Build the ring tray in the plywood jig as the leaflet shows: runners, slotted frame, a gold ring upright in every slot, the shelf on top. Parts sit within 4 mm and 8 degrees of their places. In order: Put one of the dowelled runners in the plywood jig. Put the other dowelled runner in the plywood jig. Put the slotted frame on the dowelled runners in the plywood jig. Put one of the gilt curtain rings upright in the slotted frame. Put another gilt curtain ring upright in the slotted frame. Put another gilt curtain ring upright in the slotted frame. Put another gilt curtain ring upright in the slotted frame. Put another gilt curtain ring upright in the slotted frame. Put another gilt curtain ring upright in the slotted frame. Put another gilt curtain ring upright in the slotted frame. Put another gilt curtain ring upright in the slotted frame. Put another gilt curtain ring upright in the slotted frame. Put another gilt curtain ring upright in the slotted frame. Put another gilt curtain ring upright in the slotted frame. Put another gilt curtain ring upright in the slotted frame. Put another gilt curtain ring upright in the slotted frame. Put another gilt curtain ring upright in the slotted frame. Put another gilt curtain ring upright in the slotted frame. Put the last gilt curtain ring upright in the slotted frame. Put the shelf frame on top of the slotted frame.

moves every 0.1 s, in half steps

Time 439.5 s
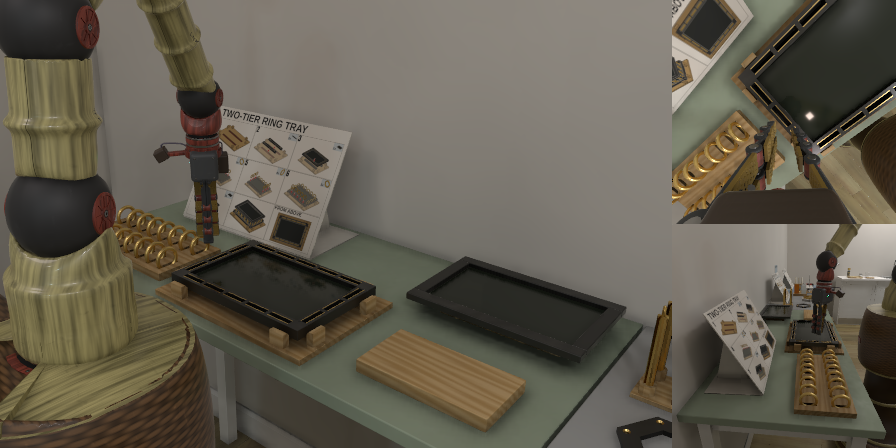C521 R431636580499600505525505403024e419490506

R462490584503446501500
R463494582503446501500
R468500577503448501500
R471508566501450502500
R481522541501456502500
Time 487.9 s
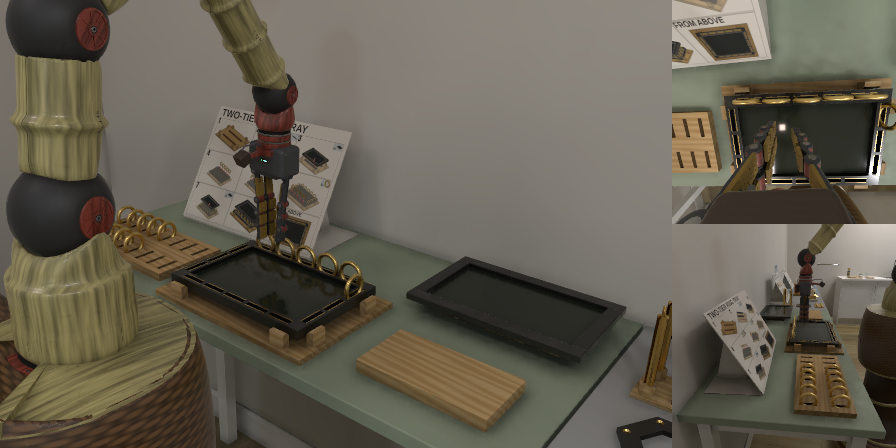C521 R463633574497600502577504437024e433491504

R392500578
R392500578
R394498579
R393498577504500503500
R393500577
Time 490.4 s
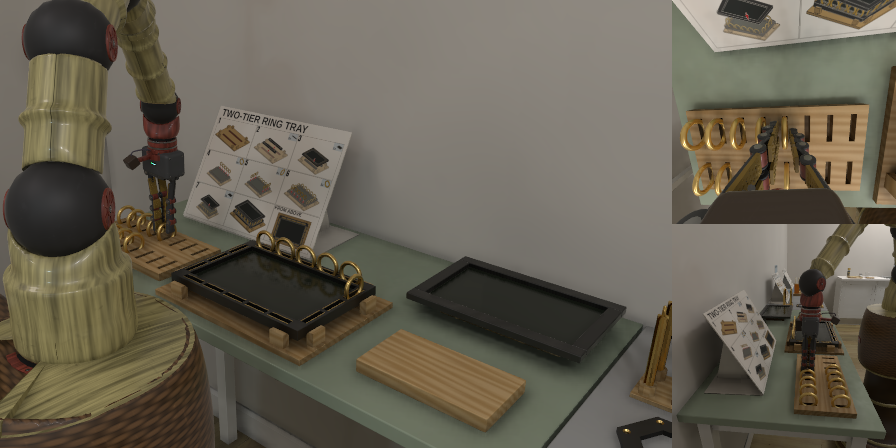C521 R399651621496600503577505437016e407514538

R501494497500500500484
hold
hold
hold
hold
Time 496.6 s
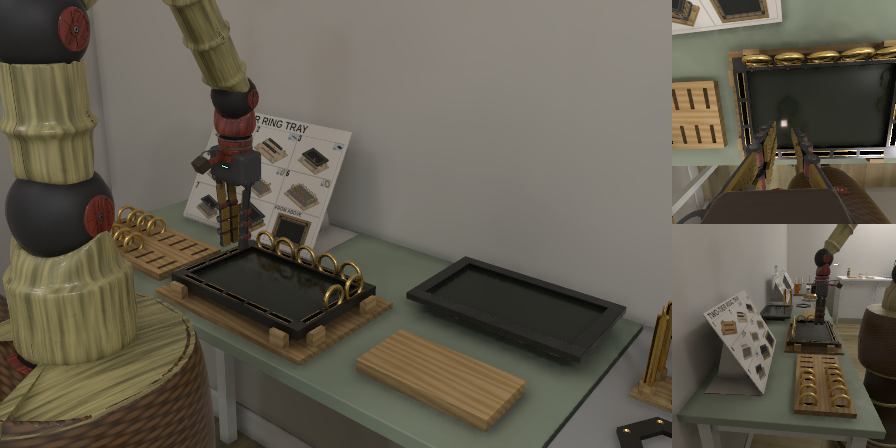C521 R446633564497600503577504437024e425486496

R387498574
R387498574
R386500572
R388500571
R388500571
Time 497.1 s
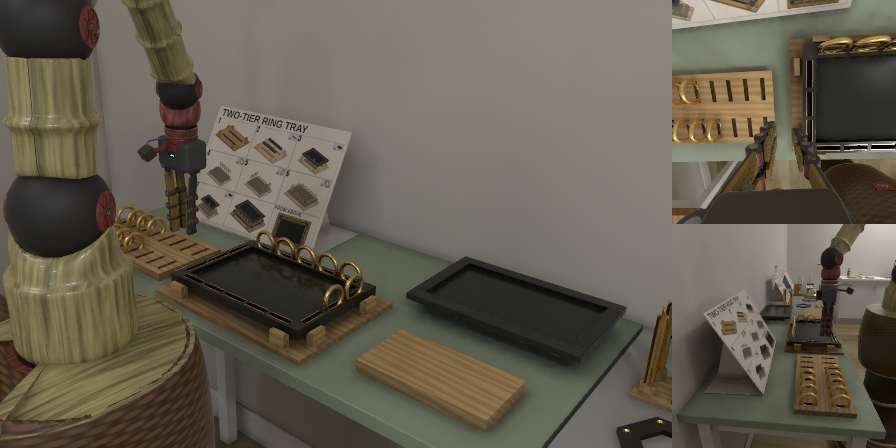C521 R417634583497600503577504437024e414490507

R388498571
R388500571
R390504570
R400512565
R432528542
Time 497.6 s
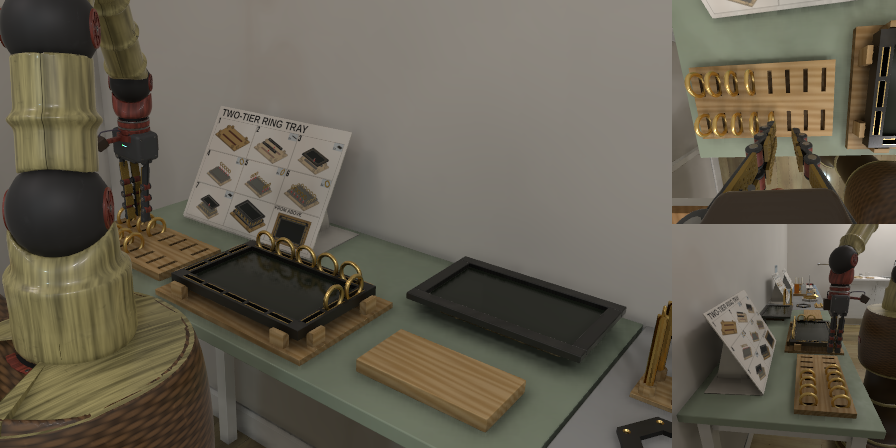C521 R389635601497600503577504437024e402497519

R467538519
R493526504
hold
R501496497
hold
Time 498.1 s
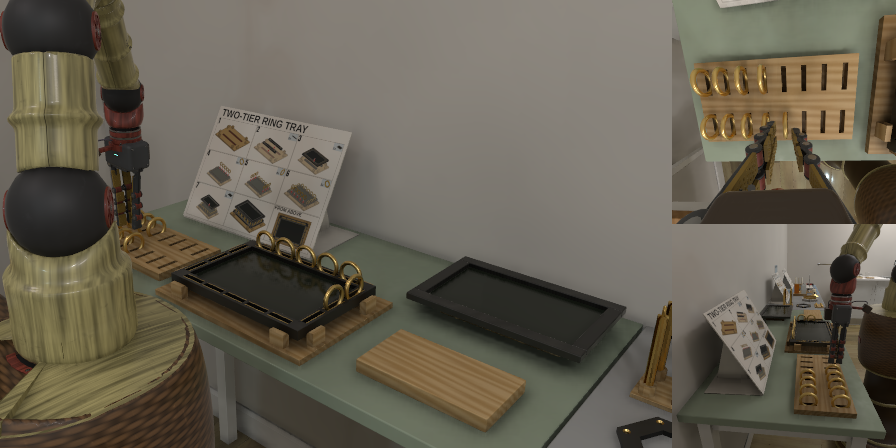C521 R385641604496600503577505437024e400501523

hold
hold
R501510497
R501522497
R501532497
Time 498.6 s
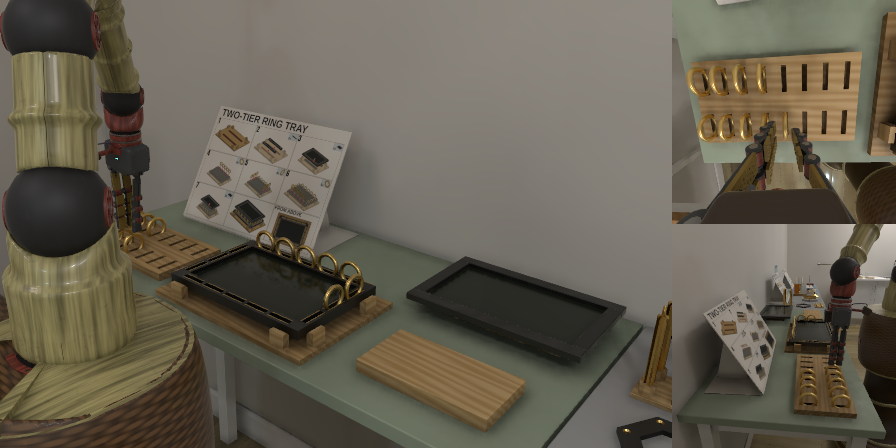C521 R385643604496600503577505437024e400502525

R500532500500500500492
R501530497
R500520496
R500508496
hold
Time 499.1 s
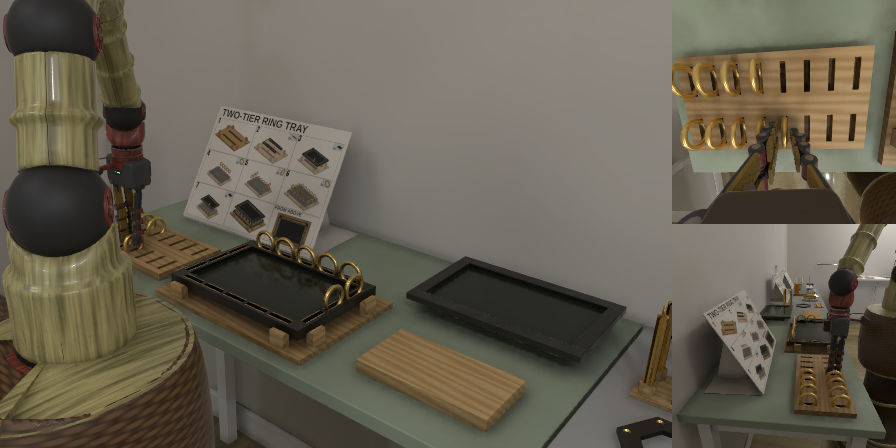C521 R385650604496600503577505437016e399506528

hold
R499496498500500500484
hold
R501498497
hold
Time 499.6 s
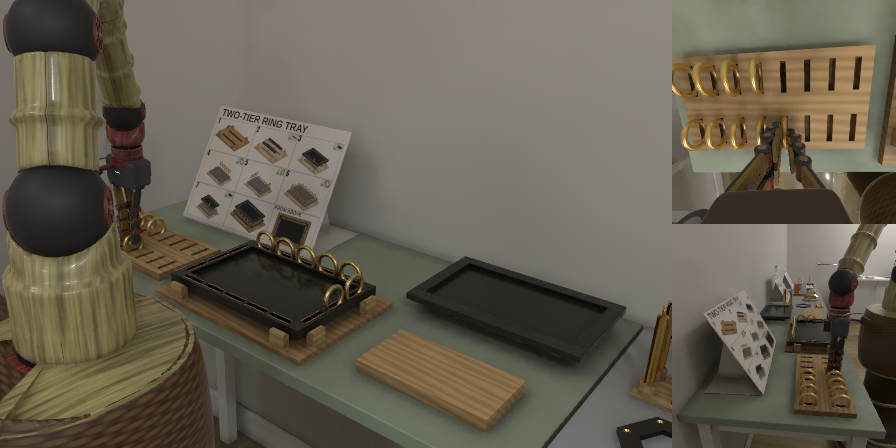C521 R385650604496600503577505437007e399506528

hold
hold
hold
hold
R501472497
R501444497
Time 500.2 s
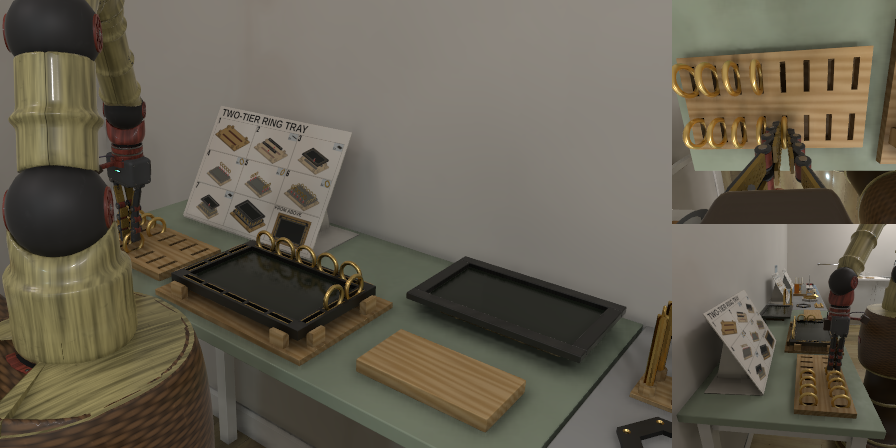C521 R385648604496600503577505437007e400505527

R503402496
R512386485
R543402462
R576438434
R598472419
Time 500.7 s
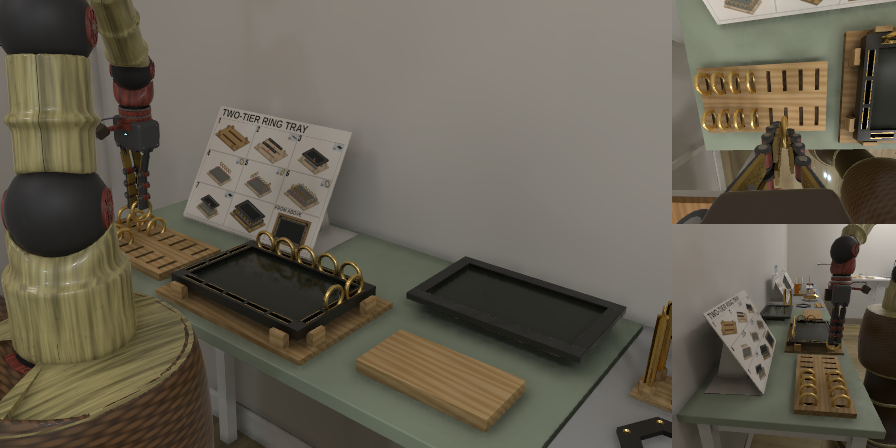C521 R393628597496600504577506437007e405492513

R604488413
R606498412
R605500410
R605498410
R606498409
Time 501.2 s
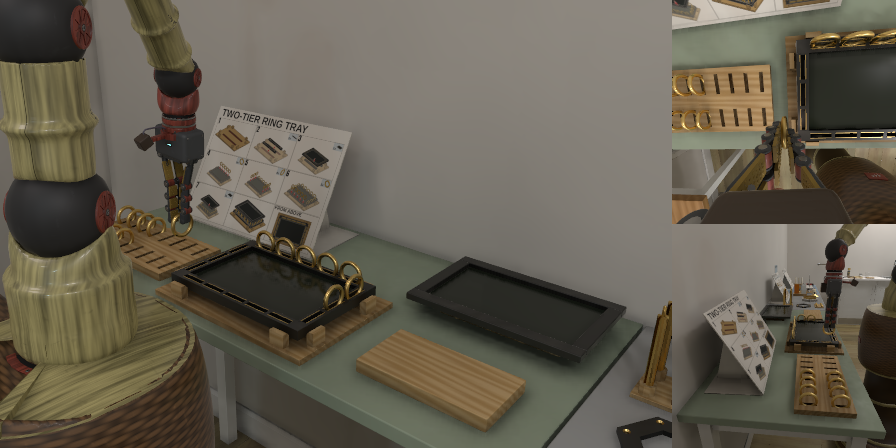C521 R422627573495600504577507437007e415485497

R606498409
R605498410
R605498410
R605498410
R606498409
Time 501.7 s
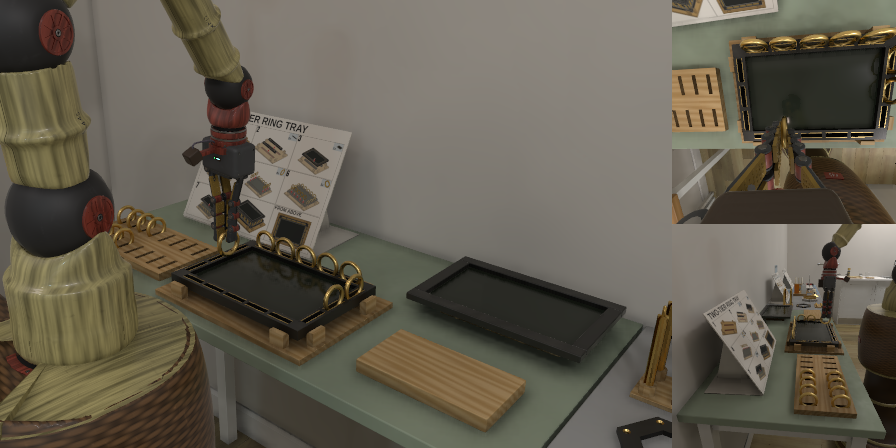C521 R449627551495600504577507437007e423481484

R606498409
R606498409
R607498411
R606500409
R603502411
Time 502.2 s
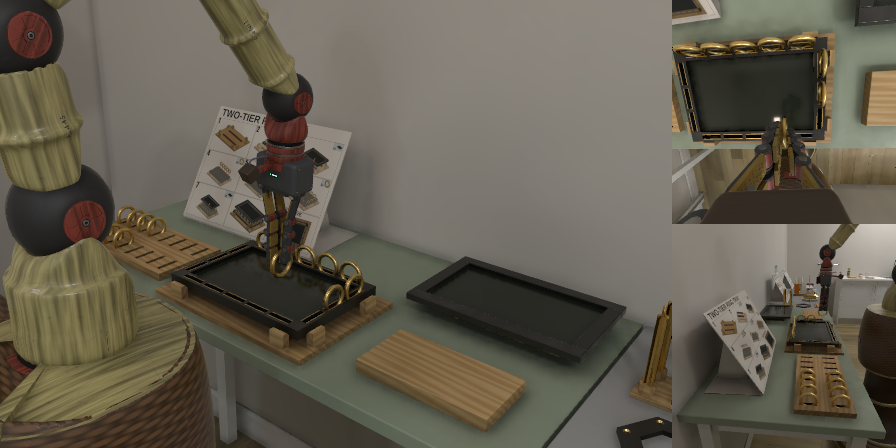C521 R476627529495600505577507437007e429480476

R587516424
R568534440
R539548467
R516548487
R501530497
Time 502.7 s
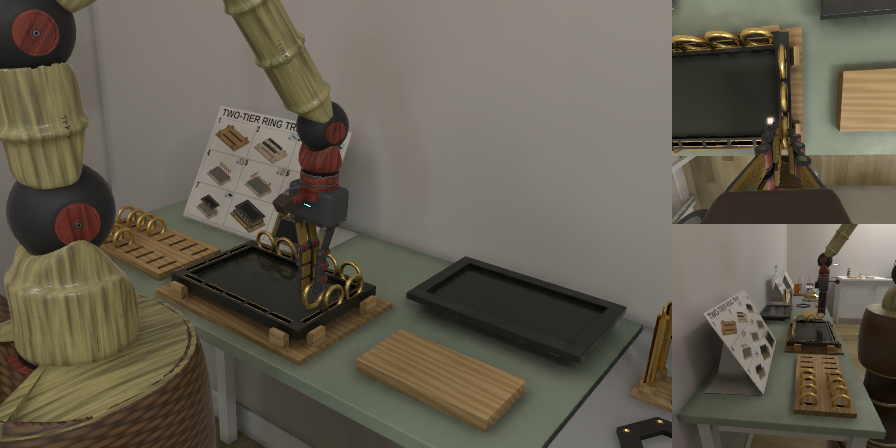C521 R488636520495600503577506437007e439484477

R496510497
hold
hold
R499512498
R500526500
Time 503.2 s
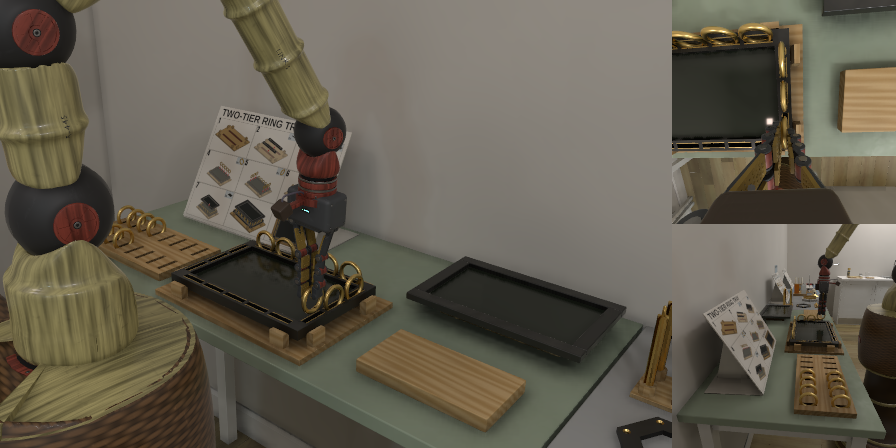C521 R487639519496600503577505437007e440485478

R500532500
R502524499502500499512
R498514496
hold
hold
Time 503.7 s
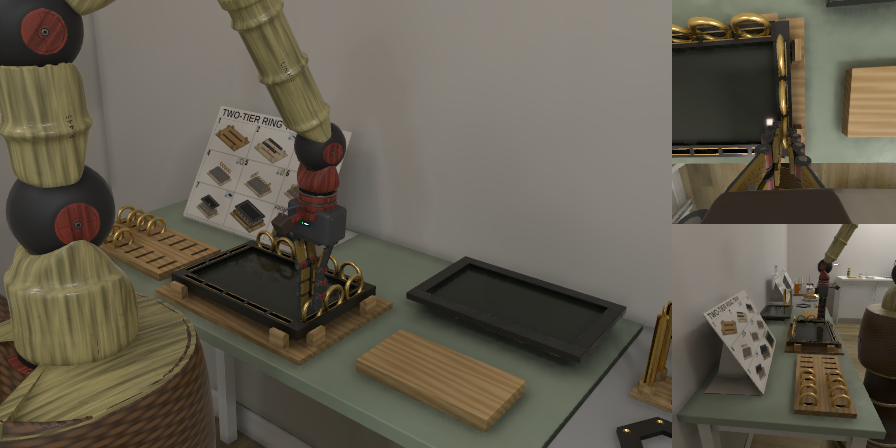C521 R488643520496600504577506437007e444488480

hold
hold
hold
hold
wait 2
R499474498
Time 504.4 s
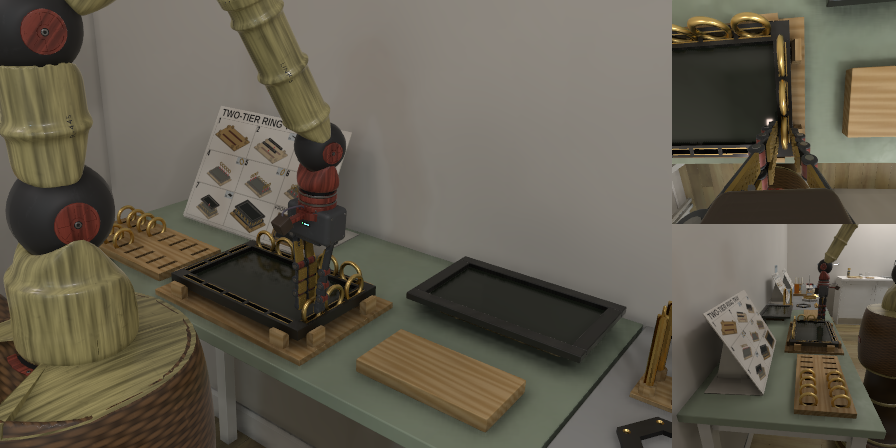C521 R488643520496600504577506437019e444488481

R496450502
R479440524
R451450550498500501505
R429470577
R419488591
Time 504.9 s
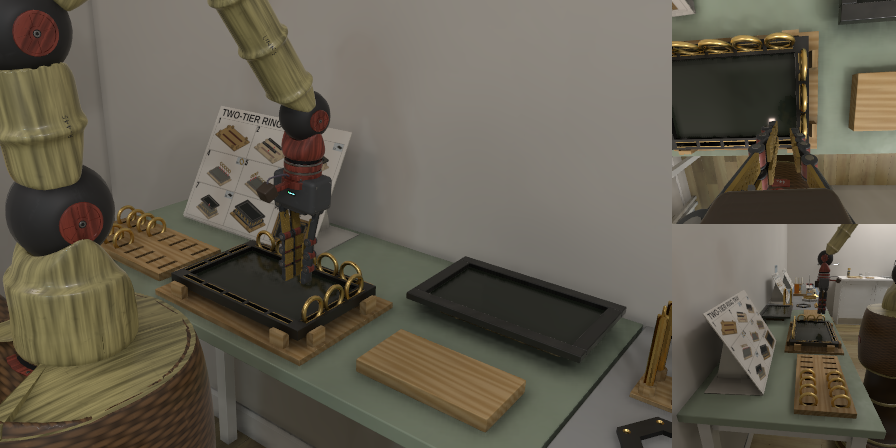C521 R479632529496600503577505436019e435483479

R412498597
R411500598
R411500598
R412500597
R412500595504500503500
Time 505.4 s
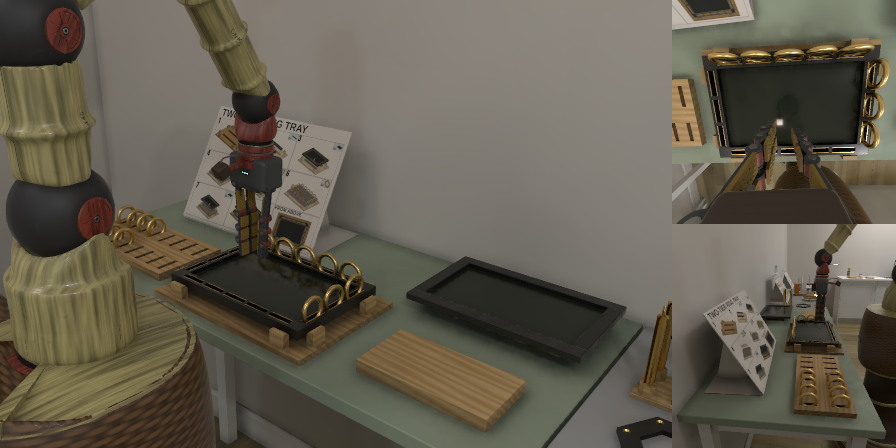C521 R457633554497600502577504436024e428485491

R412500597
R411498598
R411498598
R412500597
R412500597
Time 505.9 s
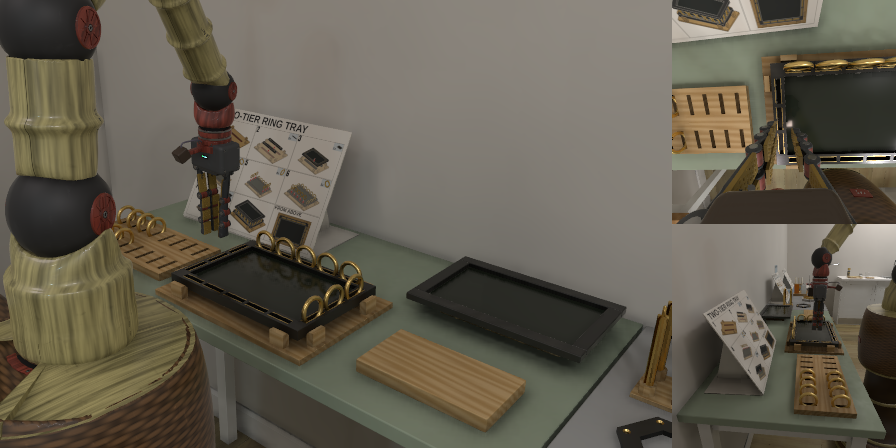C521 R435633579497600502577504436024e421489505

R412500597
R412498597
R412500597
R412498597
R412500597
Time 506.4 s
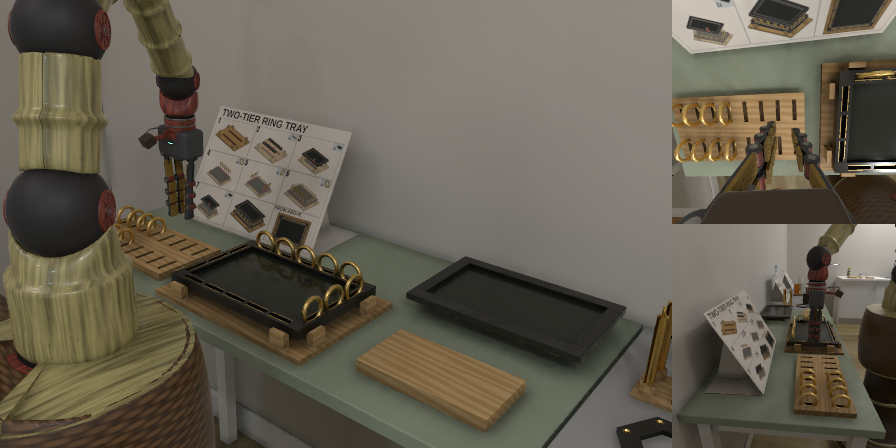C521 R412634604497600502577504437024e412497521

R412500597
R415506593
R422514585
R448528556
R477538525
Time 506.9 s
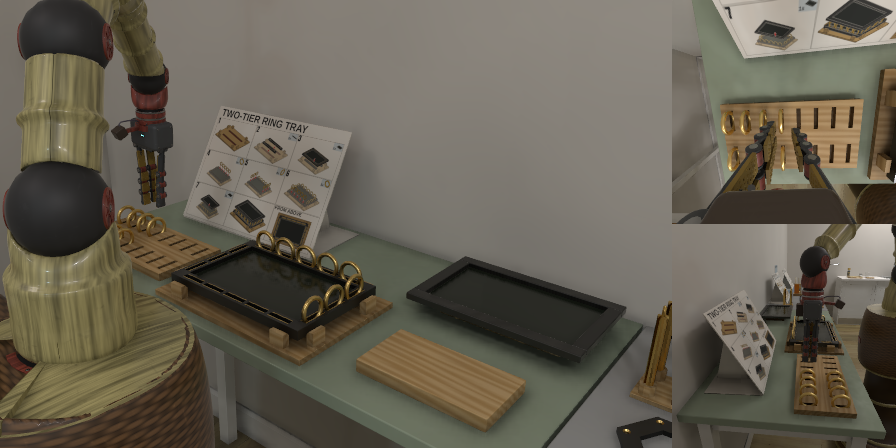C521 R392637626497600502577504437024e403510536

R496526505
hold
R501496497
hold
R499500498
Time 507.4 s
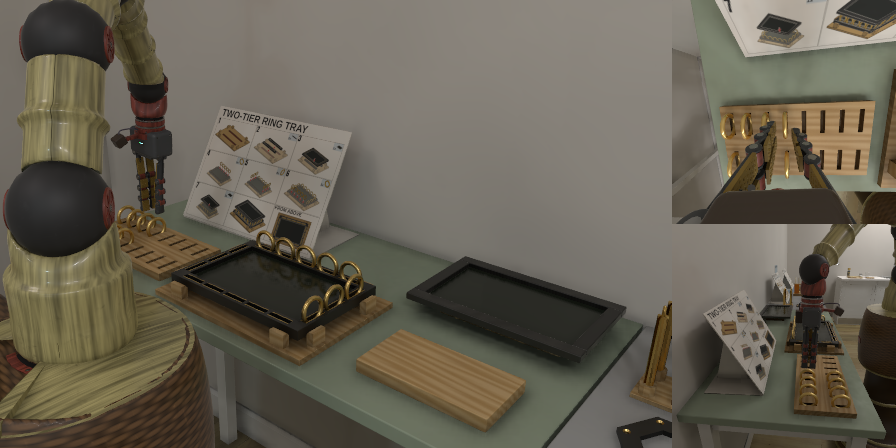C521 R392641627496600503577505437024e403512538

R499510498
R501522497
R500532496
R500532496500500500492
R500528496
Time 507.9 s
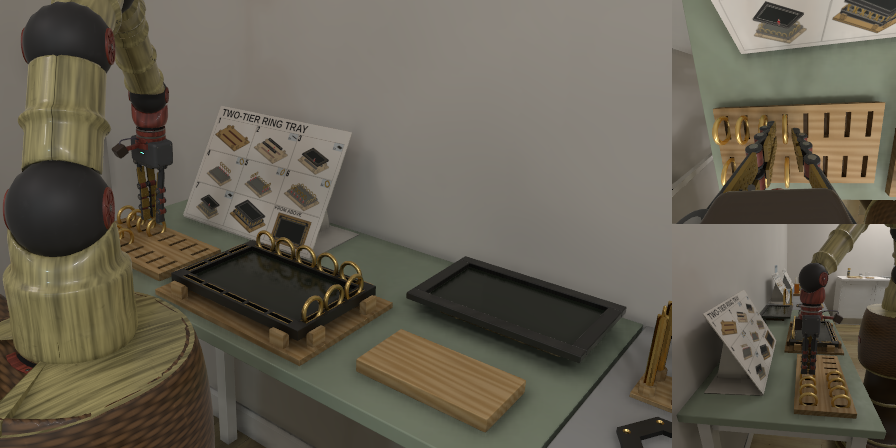C521 R392647627496600503577505437024e403516540

R501518497
R499508498
hold
hold
R500496496502500499484
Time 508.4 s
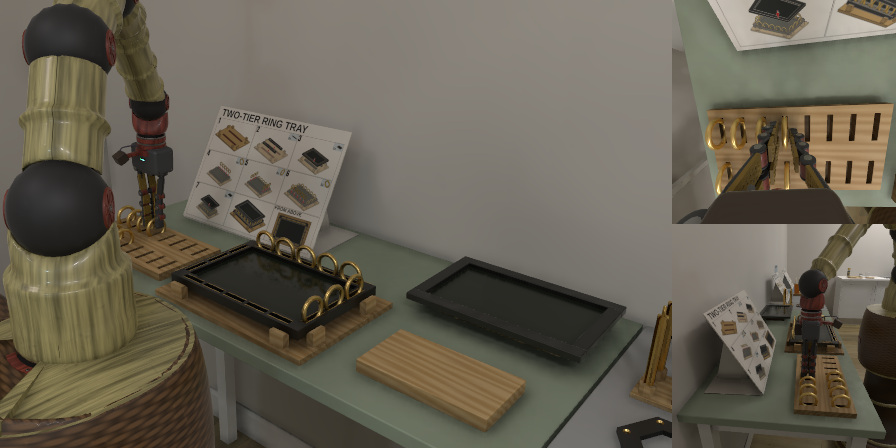C521 R392650627496600503577505437016e403517541

hold
hold
R501496497
hold
hold
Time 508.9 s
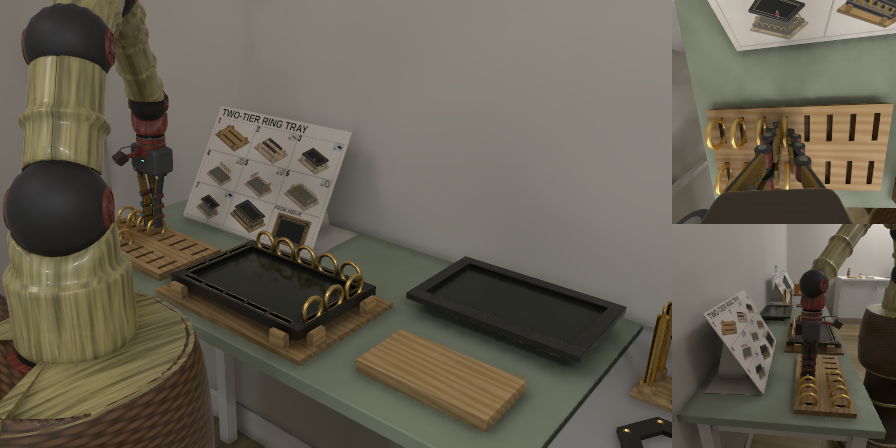C521 R392651627496600503577505437007e403517541

hold
hold
R501470497
R501440497
R504402495
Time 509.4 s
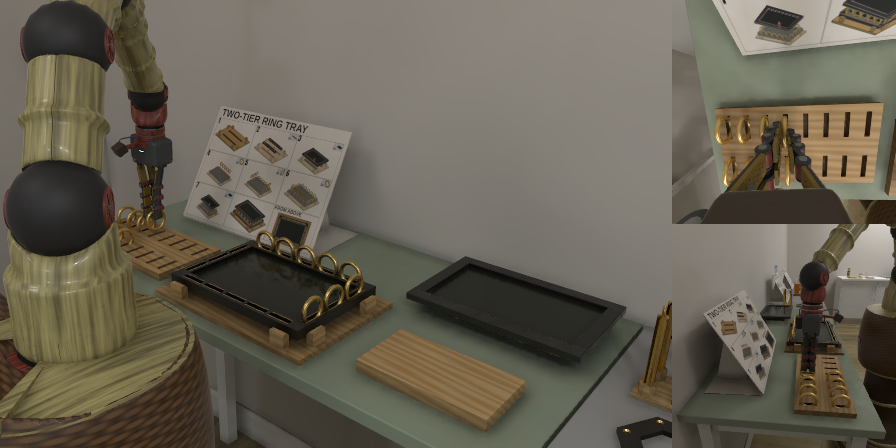C521 R392643627496600504577505437007e403514539

R513386486
R546402467
R583438442498500501500
R608474426
R616488425
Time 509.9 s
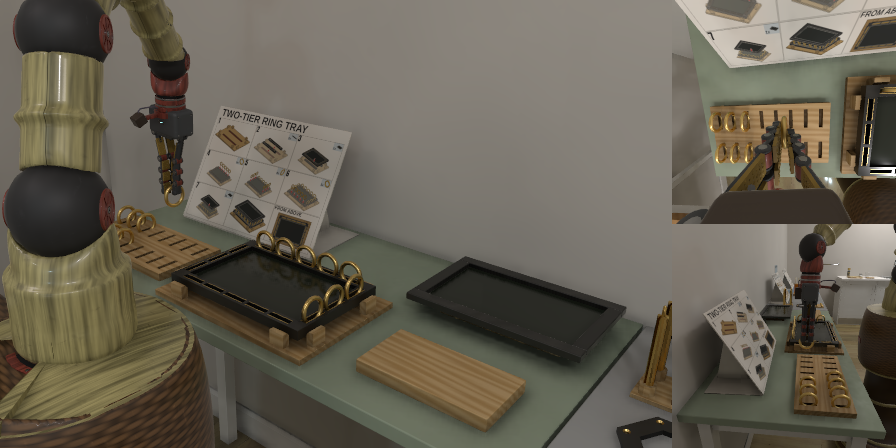C521 R409626616495600504577506437007e410500526

R615498421
R613498422
R612496420
R611500423
R598516432
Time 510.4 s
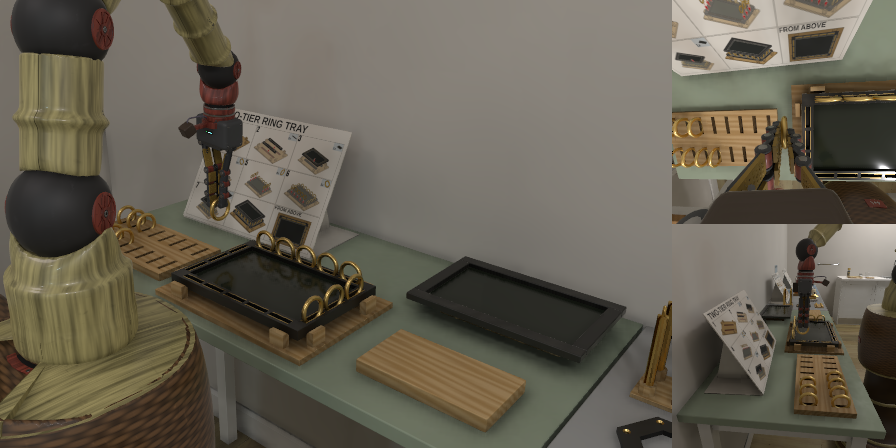C521 R438627597495600504577507437007e422493513

R576532447
R544546471
R514548488
R500534496
hold
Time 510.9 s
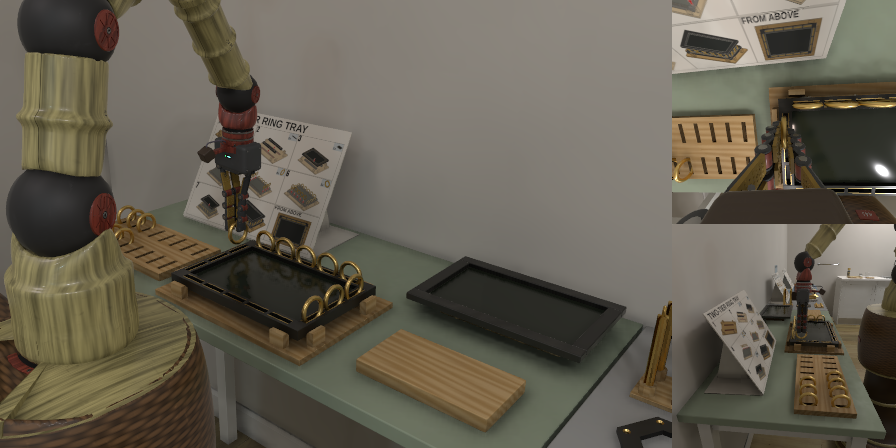C521 R445637592496600503577505437007e427496515

hold
hold
hold
hold
R499508498
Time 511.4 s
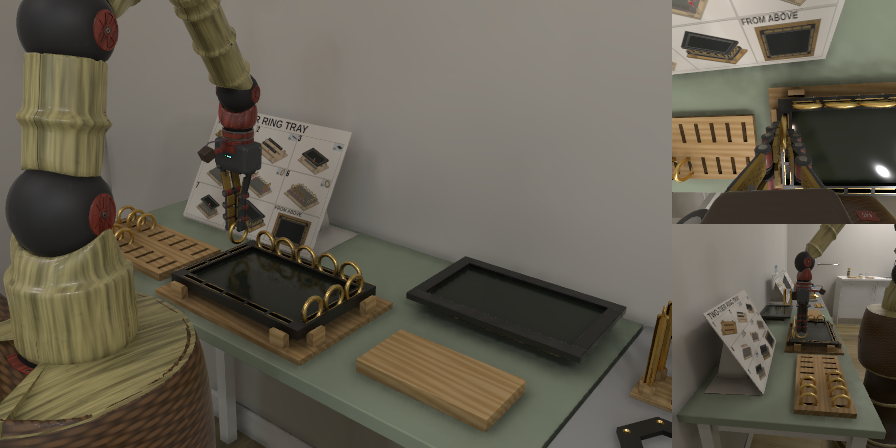C521 R445637592496600503577505437007e428496515

R498516496
R500522496
R500518496
R500518496
R500514496500500500512
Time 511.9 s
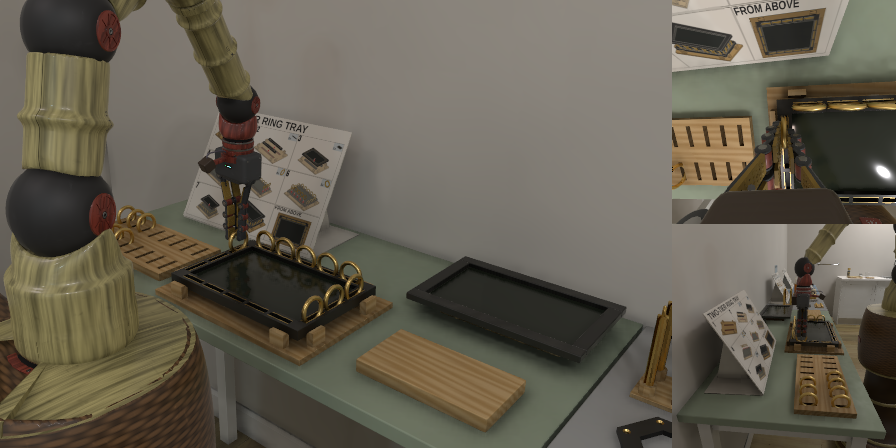C521 R445643591496600503577505437007e428498517

R501508497
hold
hold
hold
hold
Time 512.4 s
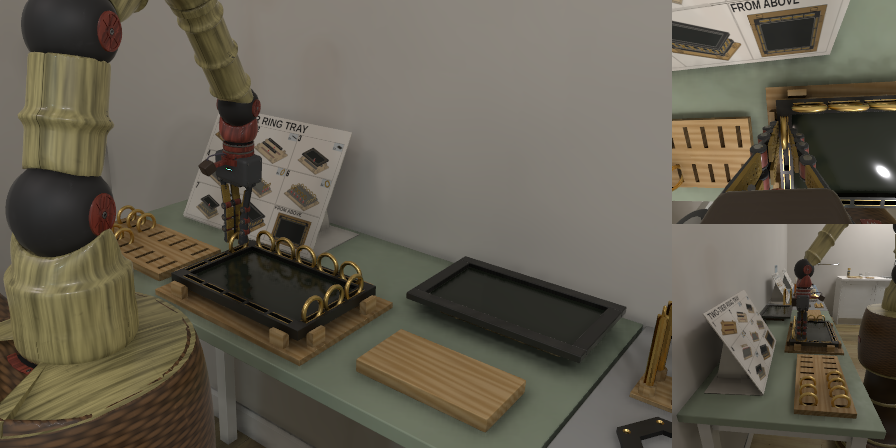C521 R445644592496600503577505437016e429499518

hold
hold
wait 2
R498476496
R495454498
R473440505
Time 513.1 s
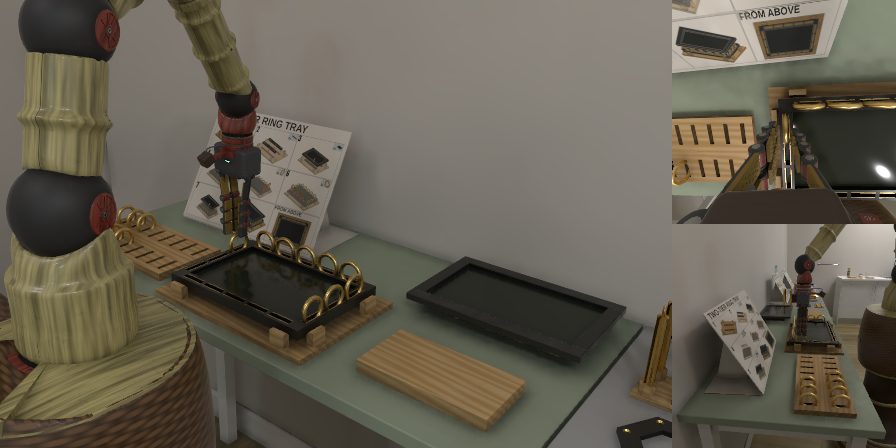C521 R445638592496600503577505437019e428497516

R443448511500500500505
R413466522
R391488529
R382502529
R380502530
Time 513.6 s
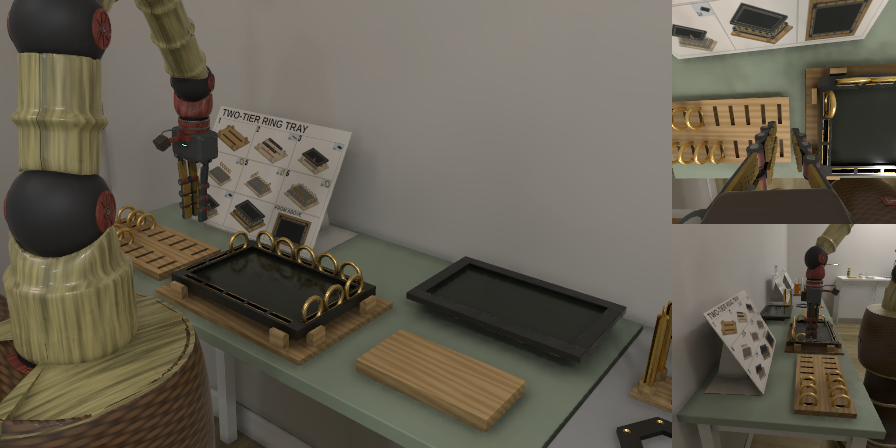C521 R423633598497600503577505437022e417495516

R382500529
R382498529
R382500529
R383500531
R387508529
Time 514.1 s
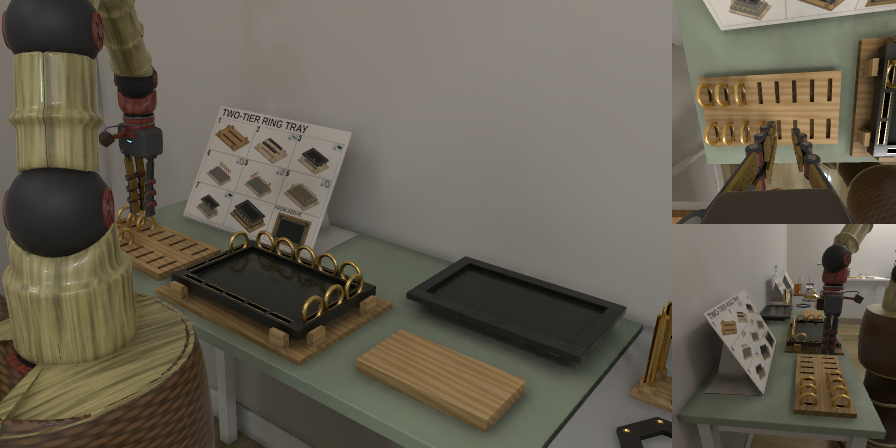C521 R392634606497600503577504437024e404498522

R398516525
R434526516
R470532507
R495522498
R501506497
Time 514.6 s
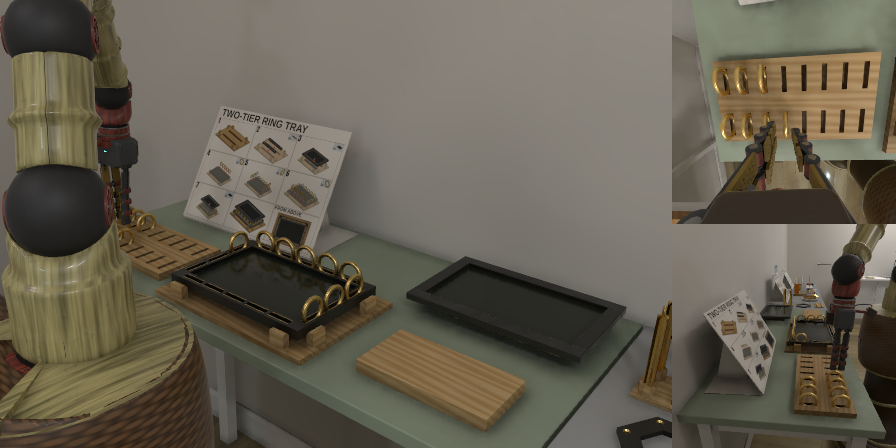C521 R378641610496600503577505437024e396504528

hold
hold
R499510498
R501524497
R501534497
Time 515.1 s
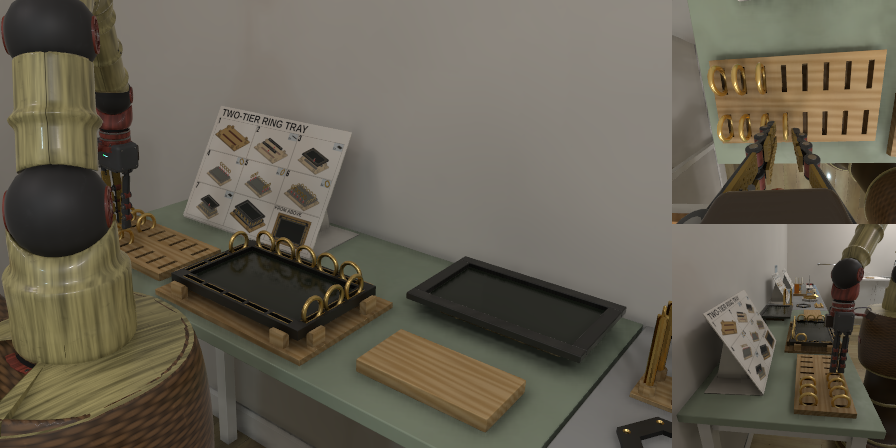C521 R378644610496600503577505437024e396506529

R501532497500500500492
R500526496
R500520496
R500510496
hold
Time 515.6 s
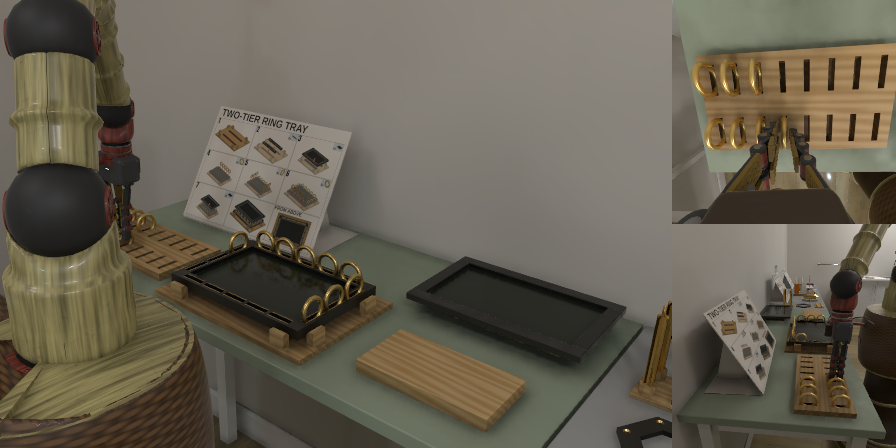C521 R378651610496600503577505437016e396509532

hold
R501496497503500501484
hold
R501496497500500500500
R499496498
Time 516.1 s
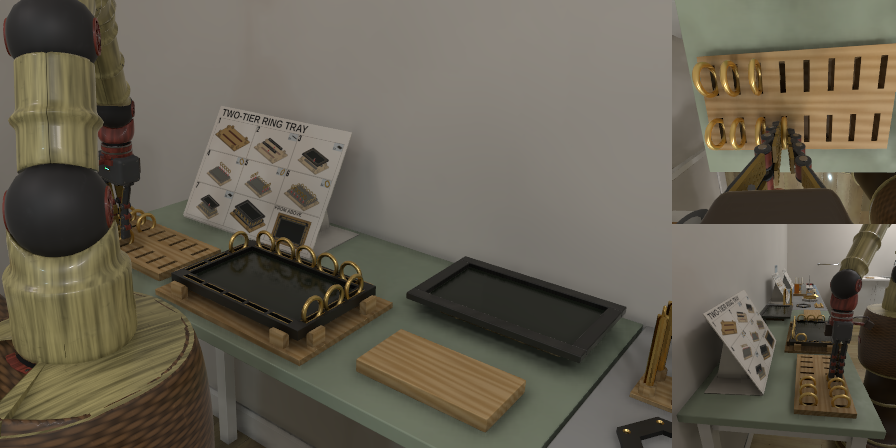C521 R378650610496600503577505437007e396509531

hold
hold
hold
hold
R501476497
R501450497
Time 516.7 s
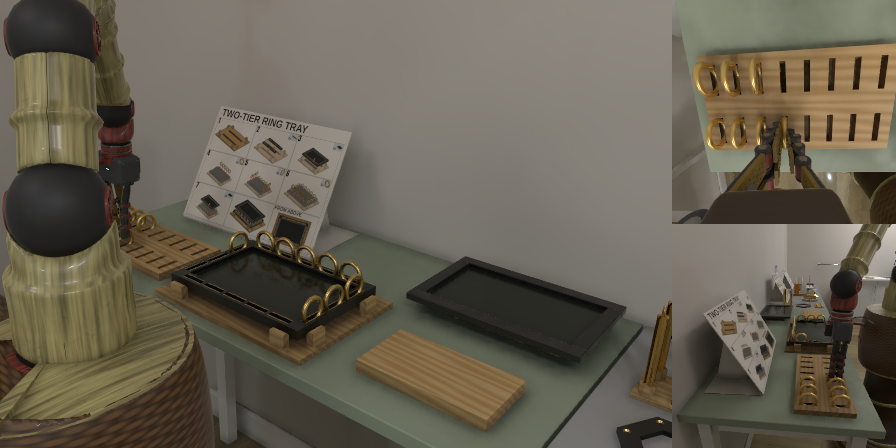C521 R378650610496600503577505437007e396509531

R501414497
R507396492
R535402480
R567428464
R593460453
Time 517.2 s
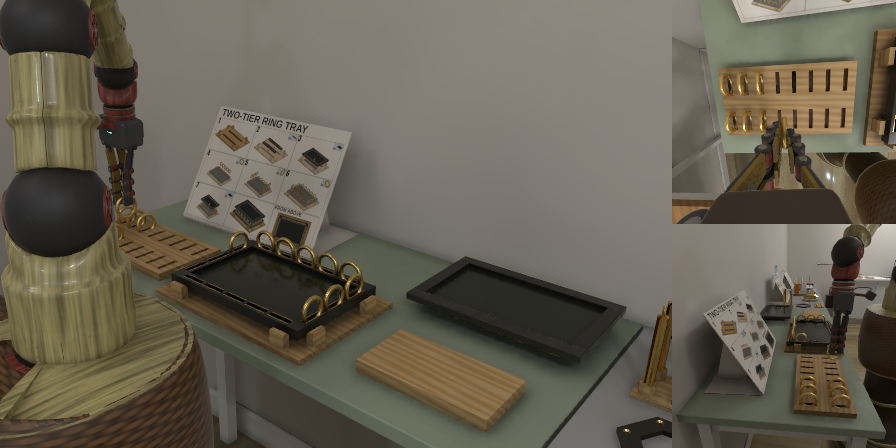C521 R384628607496600504577506437007e401496520

R606484443
R609496442
R609498442
R609496442
R609498440
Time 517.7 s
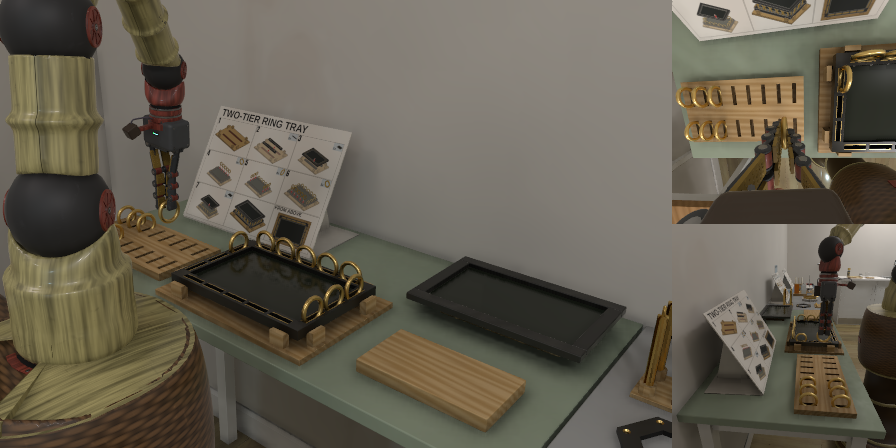C521 R412627593495600504577506437007e412490509

R609498442
R606502443
R586518454
R560538467
R529550483
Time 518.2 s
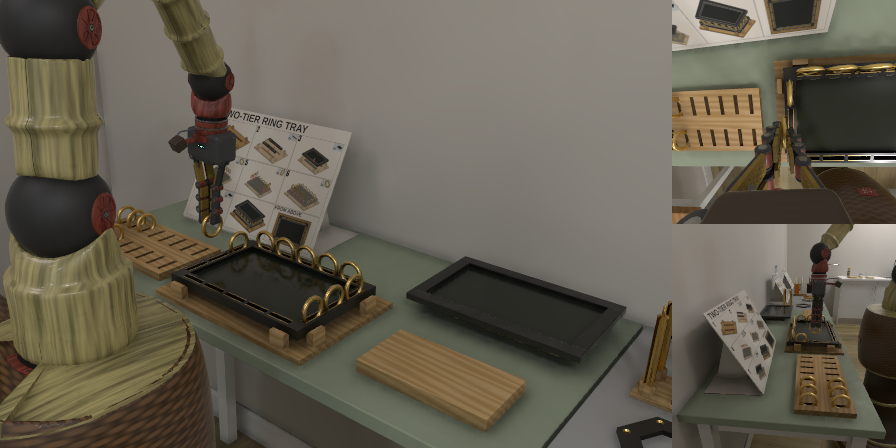C521 R435630581495600504577506437007e422489504

R510544493
R501524497
R500506496
hold
R500496496
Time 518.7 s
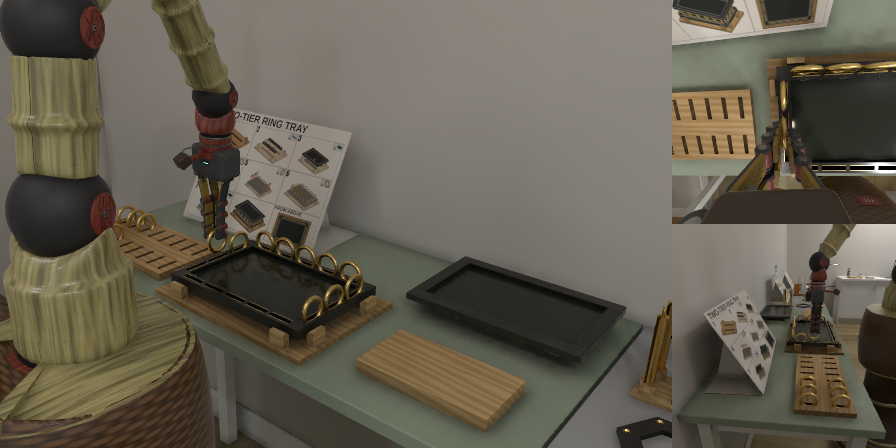C521 R436637580496600503577505437007e423491507

R499500498
R500512500
R502524499
R503528496
R501524497502500499512
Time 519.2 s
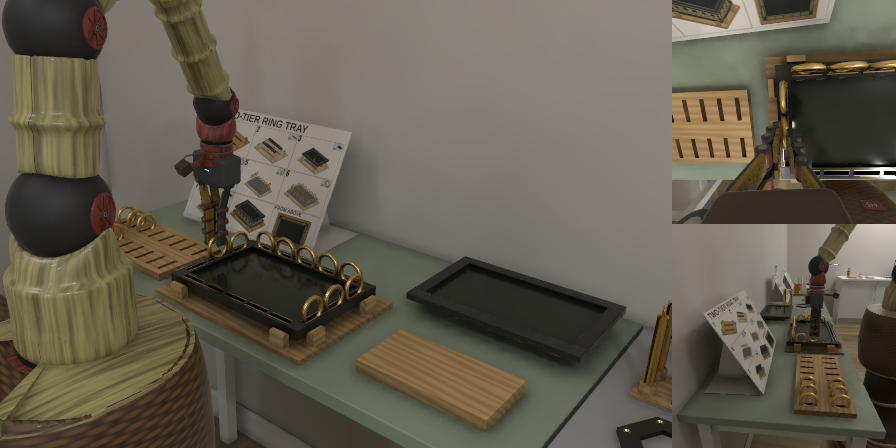C521 R436641580496600503577505437007e424493510

R500512496
hold
hold
hold
hold
